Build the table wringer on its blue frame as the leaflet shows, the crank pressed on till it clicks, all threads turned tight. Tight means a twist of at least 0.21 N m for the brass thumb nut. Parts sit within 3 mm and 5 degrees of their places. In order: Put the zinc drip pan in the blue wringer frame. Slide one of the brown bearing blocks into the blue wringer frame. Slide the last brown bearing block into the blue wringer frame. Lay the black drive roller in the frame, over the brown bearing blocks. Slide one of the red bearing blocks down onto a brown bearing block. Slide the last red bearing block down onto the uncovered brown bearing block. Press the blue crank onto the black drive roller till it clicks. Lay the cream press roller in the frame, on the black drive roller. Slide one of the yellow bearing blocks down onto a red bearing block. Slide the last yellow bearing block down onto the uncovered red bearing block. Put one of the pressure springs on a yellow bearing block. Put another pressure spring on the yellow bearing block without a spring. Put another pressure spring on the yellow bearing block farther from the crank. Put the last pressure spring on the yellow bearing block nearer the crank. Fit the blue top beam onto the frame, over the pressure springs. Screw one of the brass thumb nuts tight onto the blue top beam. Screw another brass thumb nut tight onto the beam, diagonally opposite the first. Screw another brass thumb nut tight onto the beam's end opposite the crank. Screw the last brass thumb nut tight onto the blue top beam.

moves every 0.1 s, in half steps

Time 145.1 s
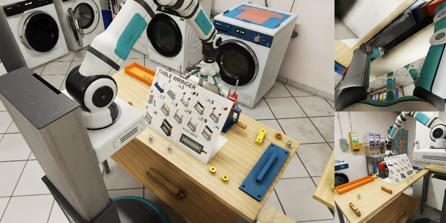C542 R547675495501600500565500576057t500472645i611464630m524533650r476533650l388464629e491545441

hold
Rt500491500m507510500r493510500
Rt500487499m508511501r492511501
Rt500488498m509512501r491512501
R498502496t500492500m506508499r494508499
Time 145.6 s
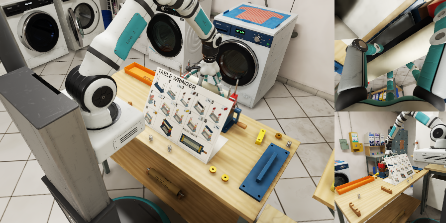C542 R547675495501600500565500576080t500461644i611464630m530542651r469542651l388464629e491545441

Rt500499502m504505498r497505498
Rt500502502m503504497r498504497
Rm501501498r499502498
Rm500500498r500500498
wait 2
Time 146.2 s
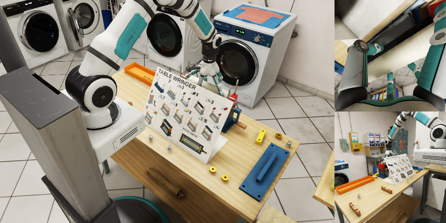C542 R547675495501600500565500576086t500461647i611464630m534547647r466546647l388464629e491545442

Rt500500501
hold
R501496497
R501486497
R501472497
R499460498
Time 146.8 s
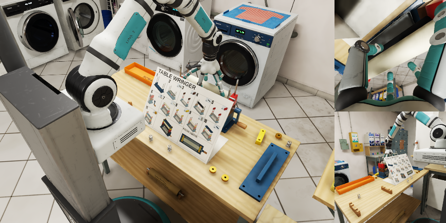C542 R547672495501600500565500576086t500461647i611464630m534547647r466546647l388464629e490544441

R498454496
R498460496
R501472497
R501486497
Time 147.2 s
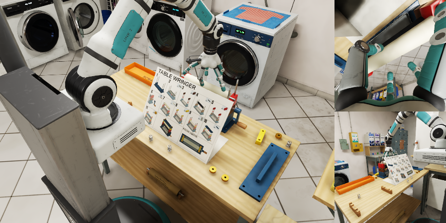C542 R547664495501600500565500576086t500461647i611464630m534547647r466546647l388464629e488540438

R499494498
hold
hold
R503482501500486500500t500503500i478507515m499499500r501499500l523507516
R505464506502470499500t500506500i470509517m497496500r503496500l531510518
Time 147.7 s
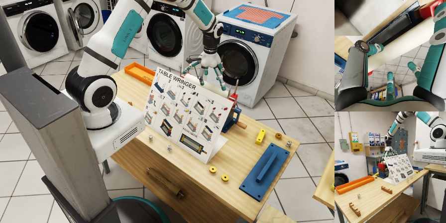C542 R547664495501600499564500577086t500461647i611464630m534547647r466546647l389464630e487540438

R505446515504452498500t500509500i469510514m495493500r505493500l531510514
R508434525504436498500t500510500i478507506m494491500r507491500l522507506
R511436539502420499500t500511500i486505502m493490500r507491500l514505502
R513446554502408499500t500506499i489504500m493490499r507490499l511504500
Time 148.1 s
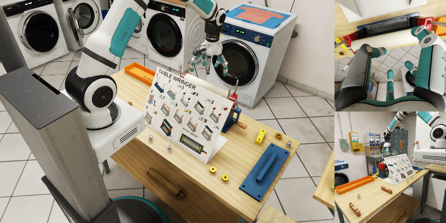C542 R549650501501600502520498598064t500474647i575476647m528538647r473538647l425476647e485538437

R515472571501404497500t500506500i489503500m493490500r507490500l511503500
R514502582501406497500t500504500i489503500m493490500r507490500l510503500
R512536592501412497500i489503500m493490500r507490500l510503500
R511560598502418499500i489504500m493490500r507490500l510504500
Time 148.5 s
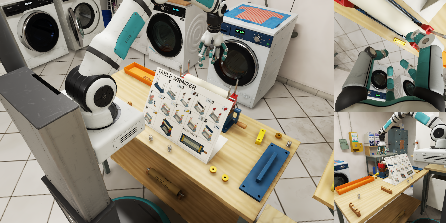C542 R552648517501600503459497591044t500479647i563479647m520528647r480528647l436479647e489548447

R507576595500428500500i489504500m493490500r507490500l511504500
R505586587500434500500i489504500m496495500r504495500l511504500
R497598575501430497500i489504500m496495500r504495500l511503500
R487608560501422497500i489504500l511503500
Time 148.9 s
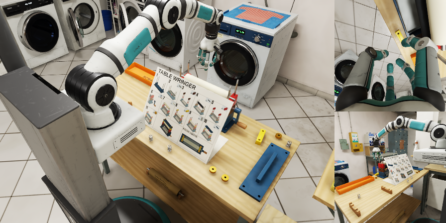C542 R553666537499600502417498556028t500480647i551484647m513518647r486518647l449484647e494574461

R474614533501416497500i489504500l511504500
R465614506501416497500i488503500m499499499r501499499l512504500
R461594484501426497500i488503500l512504500
R461574470499440498500i488503500l512504500
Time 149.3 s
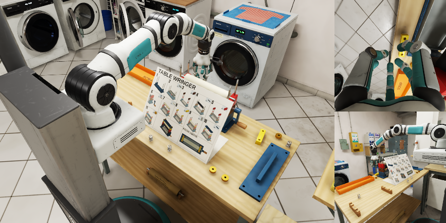C542 R547691543499600501400499498023t500480647i537488647m511516647r489516647l462488647e493587466

R471548468499458498500i489504500l511504500
R479530475499474498500i489504500l511504500
R488514486500488500500i490504499l511503499
Rt500505498i495502497m497495498r503495498l505501497
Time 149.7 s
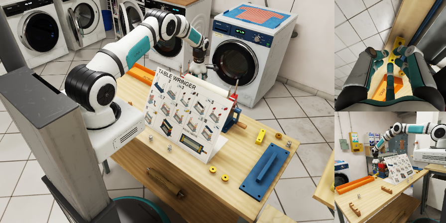C542 R541701538500600500405500469023t500480647i523493647m511516646r489516646l476493647e492585466

Rt500500499i499500499m500500501r500500501l502500499
Ri498501500m501501500l503501500
Rt500489501i509497501m496495499r495506500l492498501
Rt500488500i507498500m492489493r496505500
